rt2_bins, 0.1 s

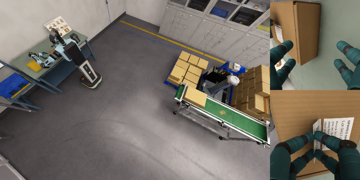R 486 -10 918, 23 -2 -97, 97 -5 23, 0, tips 18 -5 130, 19 5 130, -19 5 129, -19 -5 130. L 520 240 911, 0 -72 -69, 0 69 -72, 71, tips 19 44 131, 19 -44 131, -19 -44 131, -19 44 131. Base. Camera -1571 560 2295, 18 -38 -91, -86 -51 4

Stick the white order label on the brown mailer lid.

0 129 128 128 129 139 128 255 128 128 128 128 128 128 128 128 128 128 128 128 128 128 128 128 128 128 92 128 128 128 128 128 128 128 128 128 128 128 128 128 128 128
